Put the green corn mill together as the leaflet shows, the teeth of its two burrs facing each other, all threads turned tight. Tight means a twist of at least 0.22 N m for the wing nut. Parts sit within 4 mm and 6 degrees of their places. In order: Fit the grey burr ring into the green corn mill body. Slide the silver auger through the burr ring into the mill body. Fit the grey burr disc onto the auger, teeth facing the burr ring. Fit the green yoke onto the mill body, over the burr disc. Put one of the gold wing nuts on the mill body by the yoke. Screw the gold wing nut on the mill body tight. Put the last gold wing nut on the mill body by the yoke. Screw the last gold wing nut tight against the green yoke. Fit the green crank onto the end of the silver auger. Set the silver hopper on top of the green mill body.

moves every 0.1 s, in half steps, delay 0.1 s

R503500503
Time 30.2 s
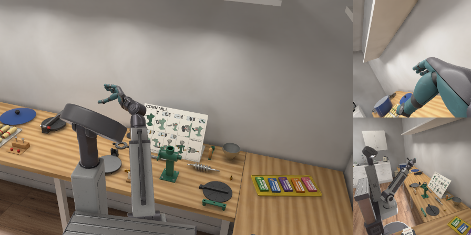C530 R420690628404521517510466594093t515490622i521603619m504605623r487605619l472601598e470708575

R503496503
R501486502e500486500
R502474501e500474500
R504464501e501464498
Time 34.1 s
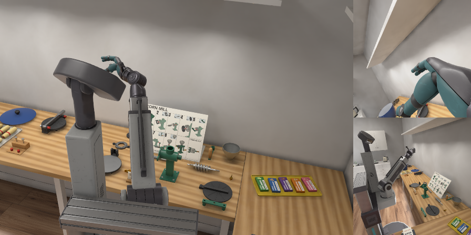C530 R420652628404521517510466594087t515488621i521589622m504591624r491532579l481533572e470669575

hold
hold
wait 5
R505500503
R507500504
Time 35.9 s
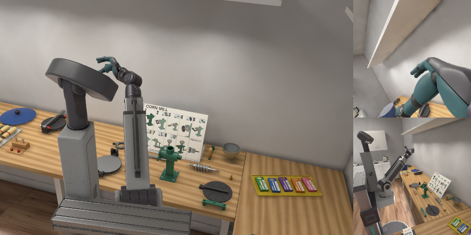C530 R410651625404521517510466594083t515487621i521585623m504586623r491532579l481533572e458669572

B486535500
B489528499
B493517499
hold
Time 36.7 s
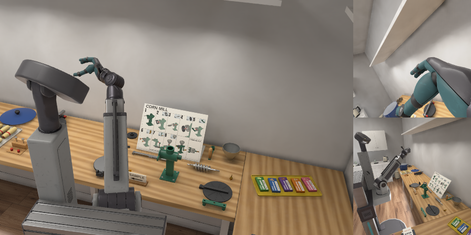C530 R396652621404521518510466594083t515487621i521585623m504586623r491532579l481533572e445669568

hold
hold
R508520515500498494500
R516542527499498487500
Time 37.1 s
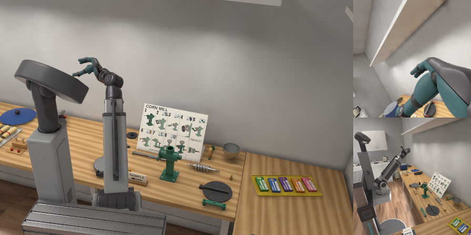C530 R395652621404522517509466594083t515487621i521585623m504586623r491532579l481533572e445670569

R521560539501498482500
R524576548500496475500
R528592557500494471500
R531602562500494469500
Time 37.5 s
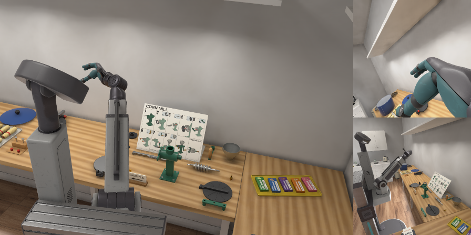C530 R399668630408537515501465594083t515487621i521585623m504586623r491532579l481533572e450677579

R532604565499494467500
R532606567499494467500
R530606564501496467500
R529606562501496465500
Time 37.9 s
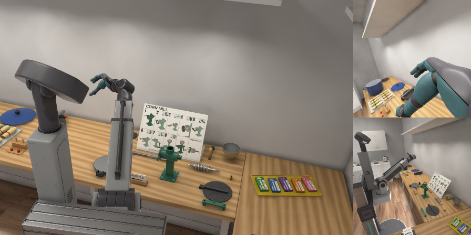C530 R406692644419558510488467594083t515487621i521585623m504586623r491532579l481533572e454687593

R528606564499494465500
R528606564499494467500
R528606564501496467500
R529608562501496465500
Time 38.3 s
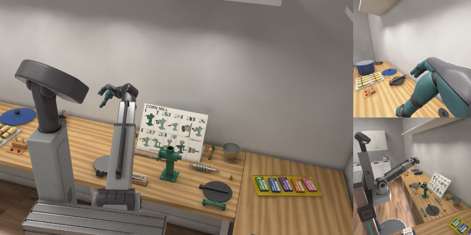C530 R412717658436576507476471593083t515487621i521585623m504586623r491532579l481533572e455698608

R529606562501494465500
R527606561501494467500
R527608561499496467500
R528608559499496465500
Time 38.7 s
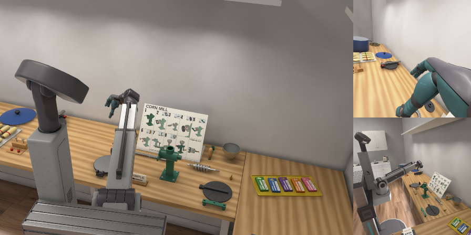C530 R419741671457590504465479591083t515487621i521585623m504586623r491532579l481533572e455711623

R526608559501494465500
R525610561501494467500
R524610558501494467500
R524608556501496467500
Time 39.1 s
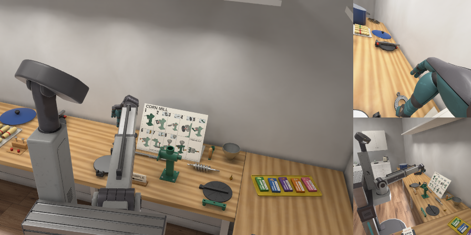C530 R426766684481598502456490589083t515487621i521585623m504586623r491532579l481533572e452725637

R521598547501496471500
R516584540502496476500
R513566528502498484500
R510548517
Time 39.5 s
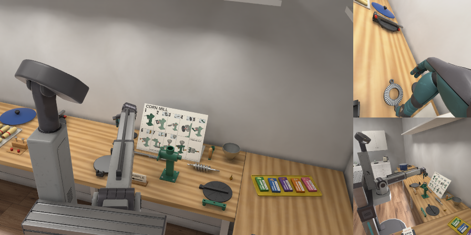C530 R430787694501600502452499588083t515487621i521585623m504586623r491532579l481533572e449739646

R506524508501500498500
R504506501
hold
hold
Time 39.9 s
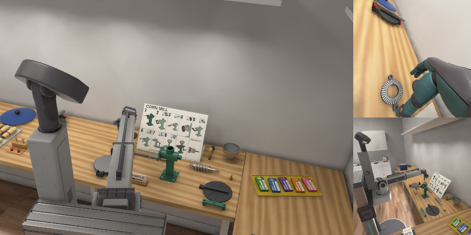C530 R431792696503600502452499588083t515487621i521585623m504586623r491532579l481533572e449742647

hold
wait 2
R501498498
hold
hold
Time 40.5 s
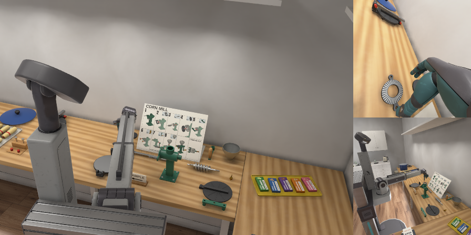C530 R431792695503600502452499588083t515487621i521585623m504586623r491532579l481533572e448741647

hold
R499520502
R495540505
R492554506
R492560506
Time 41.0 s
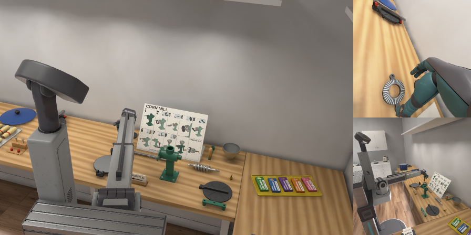C530 R430798696503600502452499588083t515487621i521585623m504586623r491532579l481533572e447748648

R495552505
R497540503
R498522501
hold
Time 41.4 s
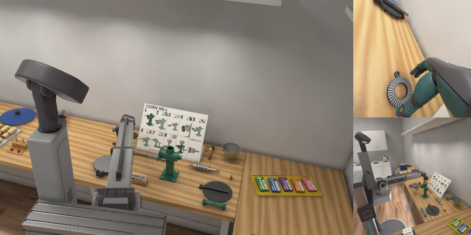C530 R428808697503600502452499588083t515487621i521585623m504586623r491532579l481533572e446756649

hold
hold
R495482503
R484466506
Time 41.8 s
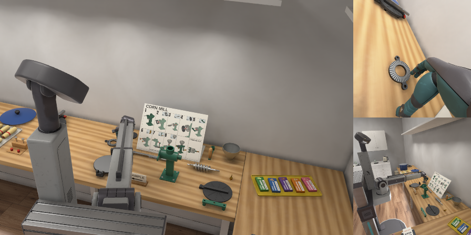C530 R428808697503600502452499588083t515487621i521585623m504586623r491532579l481533572e446755649

R468462510500498500500
R458470511
R458504511
R463536513
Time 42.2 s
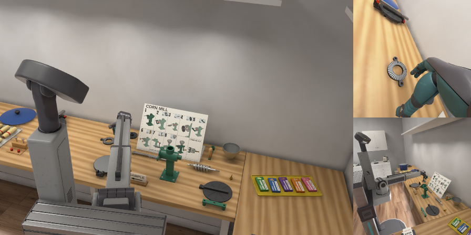C530 R420802699503600503451499587083t515487621i521585623m504586623r491532579l481533572e438751651

R474538520
R483522524500498500500
R492510514
R499502504
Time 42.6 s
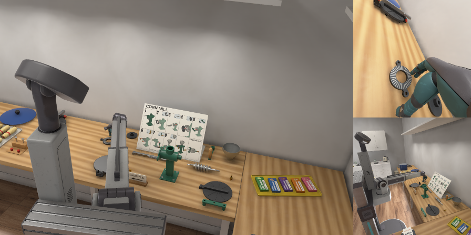C530 R415808704503600502451500587083t515487621i521585623m504586623r491532579l481533572e434756656

hold
hold
R485500508
R469500516
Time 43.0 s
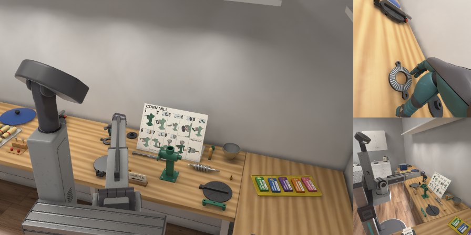C530 R413808704503600502451499587083t515487621i521585623m504586623r491532579l481533572e433756656

R462498519
R467498514500502500500
R481498507
hold
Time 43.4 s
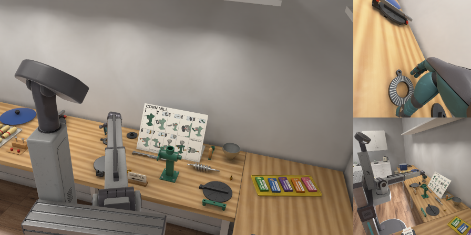C530 R406808707503600502451500587083t515487621i521585623m504586623r491532579l481533572e427756660

hold
hold
R502500501
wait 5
R507498498 B500502500
R511498497 B501505500
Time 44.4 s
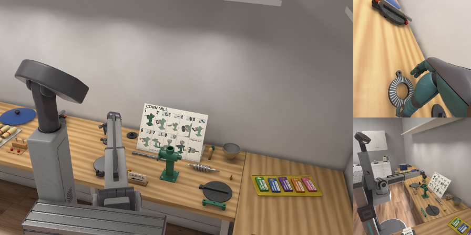C530 R406808707503600502451499587083t515487621i521585623m504586623r491532579l481533572e427756659

R514500495 B502507500
R518502494 B502508500
R522500494 B502510500
R525498492 B503512500
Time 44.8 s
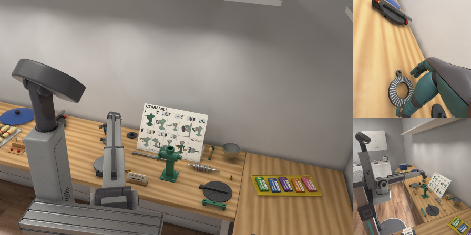C530 R406808707503600502451499587083t515487621i521585623m504586623r491532579l481533572e426756659

R525498490 B503513500
R527500491 B503514500
R532500490 B504515500
R532500490 B504515500
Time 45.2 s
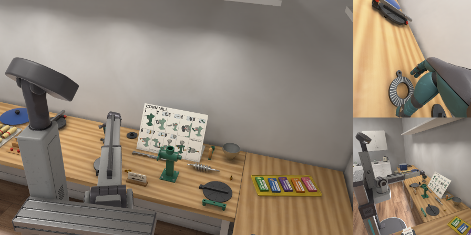C530 R406808707503600502451499587083t515487621i521585623m504586623r491532579l481533572e426756659

R529500491 B503515500
R530498489 B503514500
R527498491 B503513500
R527500493 B503512500
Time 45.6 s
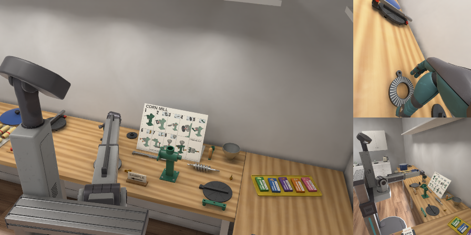C530 R406808707503600502451499587083t515487621i521585623m504586623r491532579l481533572e425756659

R522500494 B503511500
R518498494 B502509500
R514498495 B501507500
R512498495 B501505500
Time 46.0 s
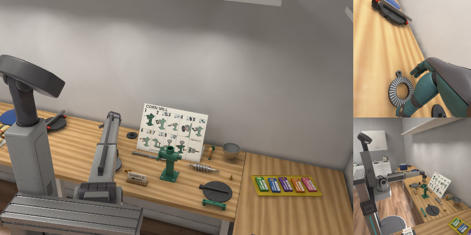C530 R406808707503600502451500587083t515487621i521585623m504586623r491532579l481533572e424756659

B501503500
hold
R504500501
hold
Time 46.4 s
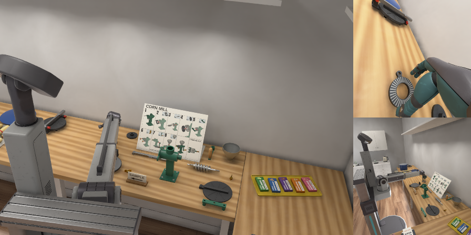C530 R406808707503600502451500587083t515487621i521585623m504586623r491532579l481533572e424756659

hold
hold
R502512501
R501522502
R501526502
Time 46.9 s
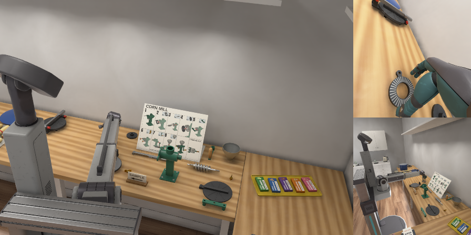C530 R406810708503600502451500587083t515487621i521585623m504586623r491532579l481533572e424758659

R502522501
R502516501
R502512501
R500508500
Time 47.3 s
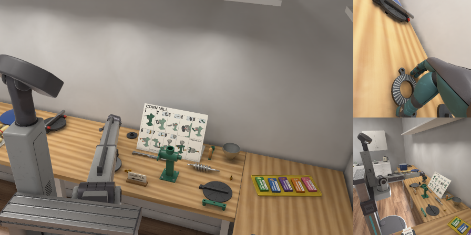C530 R406815708503600502451500587083t515487621i521585623m504586623r491532579l481533572e424762660

hold
R502504499499498502500m500499500
Rm500499501
R502504501500500500500m501499501
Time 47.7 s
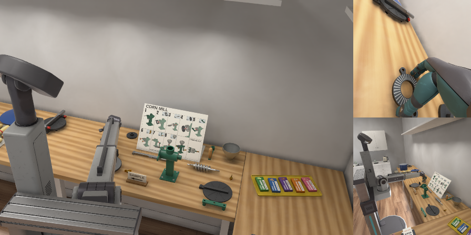C530 R406815708502600503451499587083t515487621i521585623m504586623r491532579l481533572e425762659

hold
hold
Rt500506501i503499500m502498500r500500499l501500499
Rt500509501i503496500m502495500
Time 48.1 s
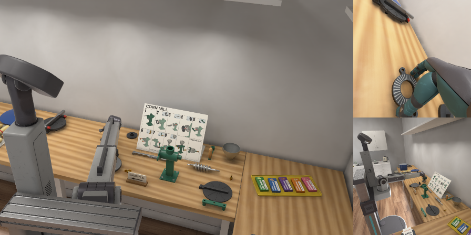C530 R406815708502600504451498587082t515488621i522585623m505585623r491532579l481533572e425762659

Ri502496500
Rt500502501i500495500m501495500
Ri500495500m500494499
Rt500506501i500498500m500497499r500499499
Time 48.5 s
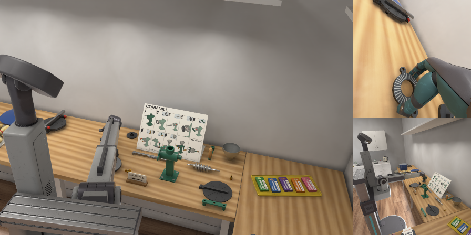C530 R406815708502600503451499587075t515491622i524581623m506581623r491532579l481533571e424762660

Rt500515502i500496500m500495499r500499496l501499497
Rt501523502i499493500m500492499l502499496
Rt501523501i499492499m500491498r500499496
Rt501521501r500499496l502500496
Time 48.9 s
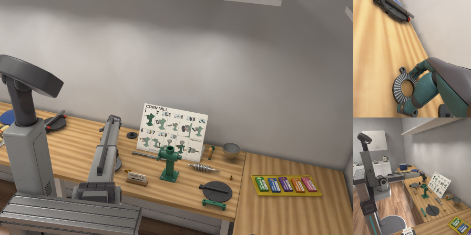C530 R406815708503600502451500587072t515493623i524581623m506581623r491530575l482531567e424762660

Rt501521501i499492500r500499496l502500496
Rr500499496l501499496
Rr500499496l501499496
Ri500491500r500499496l501499496
Rr500499496
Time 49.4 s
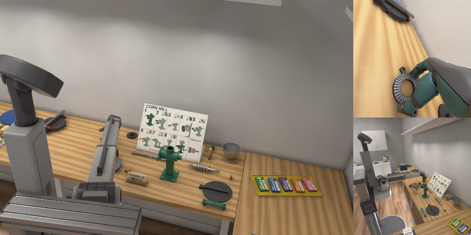C530 R406815708503600502451500587072t515494623i523581623m506581623r491529570l483530561e424762660

Rr500499496l500500498
Rr500500496
hold
Rr500500497l501501499
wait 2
R502494501t500520501r500501497
R502484499502500501500
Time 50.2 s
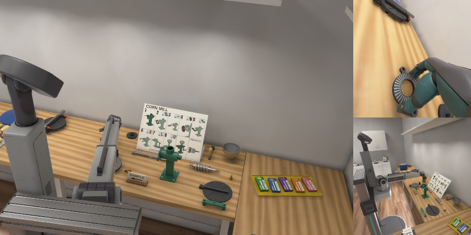C530 R406815708503600502451500587072t515494623i524581623m506581623r492528565l484531556e424761660

R503476497502502499500
R503470495503504495500
R506460493507508489500
R509450490510512484500
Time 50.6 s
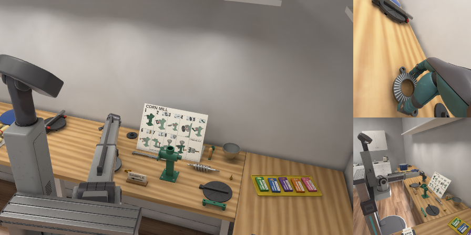C530 R407810707506600504453499588072t515494623i524581623m506582623r492529564l483531556e423756657

R510438484512518480500
R512428480513520475500
R514422479516522471500
R516420477516524471500
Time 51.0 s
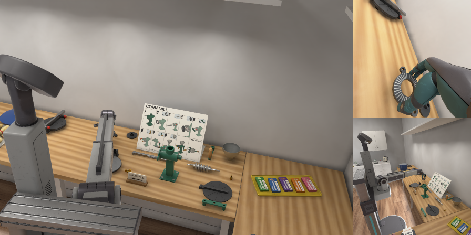C530 R410796704523597512465497594072t515494623i524581623m506582623r492529564l483531556e414745647

R521424475514524471500
R524428473514522471500
R530434467516522471500
R536440460516522471500
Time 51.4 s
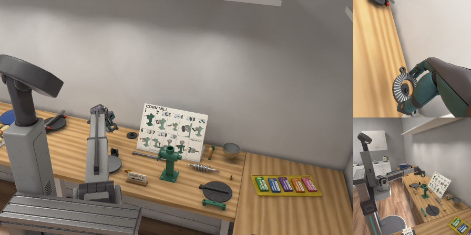C530 R415779698545588517481491598072t515494623i524581623m507582623r492529564l483531556e406736637

R542450453514524471500
R545460448514524471500t500518501i499490499m499490499l500500501
R550470445514524471500
R554480444515524469500
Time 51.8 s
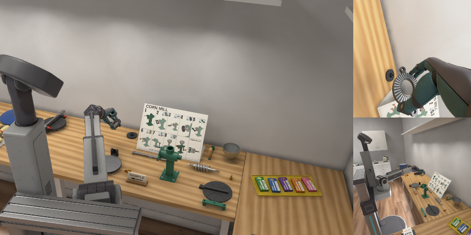C530 R424768687565574517495482598072t516494623i524581623m506582623r492529564l483531556e403735626

R555488442515524469500
R555494442514524471500
R559500441514524471500
R559504441514524471500
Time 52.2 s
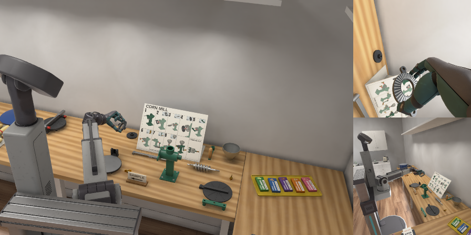C530 R436765674582556511507470595072t516494623i524581623m506581623r492529564l483531556e403743616

R559506441514524471500
R559508441516524471500t498518501
R559510441516526471500
R559514441514526471500
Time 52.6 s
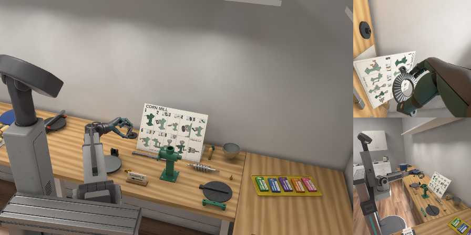C530 R449766661593536502515456589072t516494623i524581623m506581623r492529564l483531556e407755609

R559518443514526471500
R558524445514526471500
R558534447514524471500
R555540450514524471500
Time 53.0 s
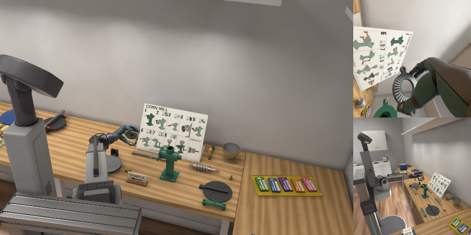C530 R461769648598516488519442579072t516494623i524581623m506581623r492529564l483531556e414771606

R556542455514526473500t497517501
R556540461513524475500
R553528471509516484500
R544516481504508493500
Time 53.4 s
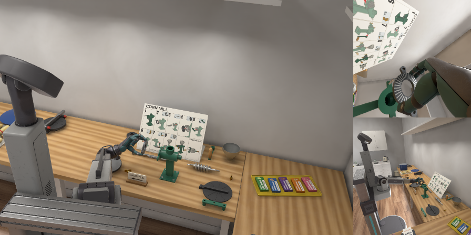C530 R473777638596499473519430569072t515494623i524581623m506581623r492529564l483531556e424786607

R525506490
hold
R502500501
hold
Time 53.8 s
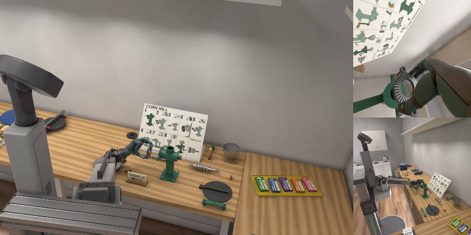C530 R477778636596497471519429568072t515494623i524581623m506581623r492529564l483531556e426787606

hold
hold
R505500497501502496500
R510502494500504494500
hold
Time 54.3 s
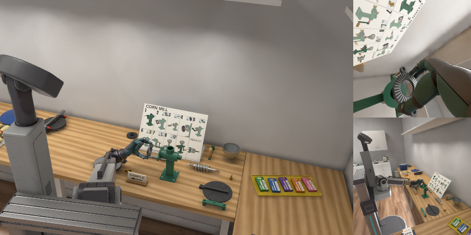C530 R478779635595495469518429568072t514494623i524581623m506581623r492529564l483531556e427788606

hold
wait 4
R502502501
hold
Rt500517501
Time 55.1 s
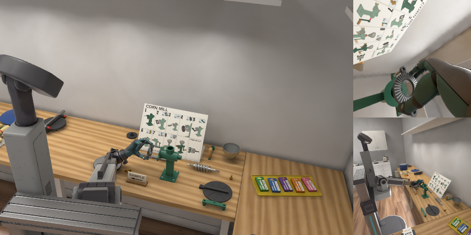C530 R478779635595495469518429568072t514494623i524581623m506581623r492529564l483531556e427789606

hold
hold
R506498502
R508498500
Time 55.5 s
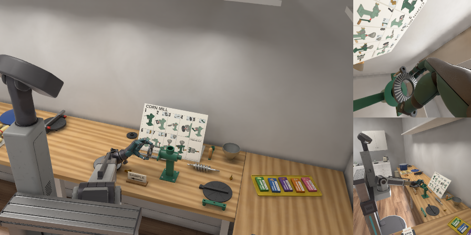C530 R479779635595495469518429568072t515494623i524581623m506581623r492529564l483531556e428789606

R511498499
R511500497
R511500497
R511500499
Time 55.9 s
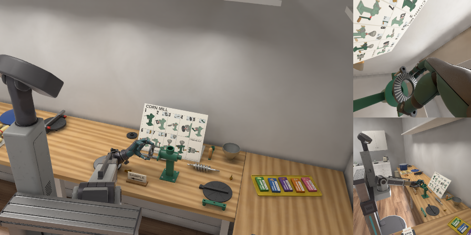C530 R481779634595495469518429568072t515494623i524581623m506581623r492529564l483531556e429789606

R511500499
R511498499
R513498499
R513500499
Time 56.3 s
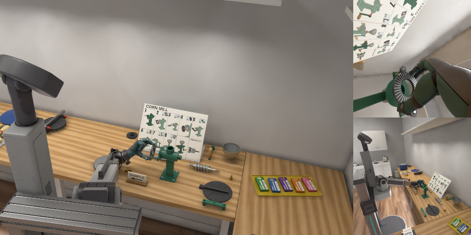C530 R483779634595495469518429568072t515494623i524581623m506581623r492529564l483531556e431788605

R511500499
R511500497
R513500497
R513500499
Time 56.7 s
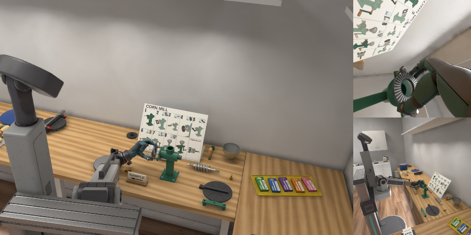C530 R485779633595495469518429568072t515494623i524581623m506581623r492529564l483531556e433788605

R511500499
R511500499t498517501m500491499
R511500499
R511498497
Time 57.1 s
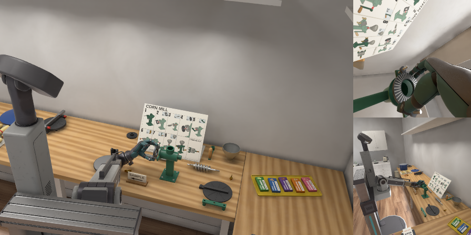C530 R487779633595495469518429568072t515494623i524581623m506581624r492529564l483531556e435788604

R513498497
R513500499
R511500499
R511500499
